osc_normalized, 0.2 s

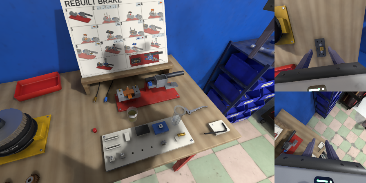R 452 -347 286, 18 -18 -97, -71 -70 -1, 44. L 390 682 49, -1 0 -100, -33 94 0, 70. Base. Head 0 48. Camera 149 0 481, 67 0 -74, 0 -100 0

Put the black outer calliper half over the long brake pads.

[0.001, -0.001, 0.004, -0.005, 0.008, 0.006, 0.31, -0.003, 0.004, -0.012, 0.000, 0.000, 0.000, -0.09, 0.000, 0.000, 0.000, 0.000, 0.000]
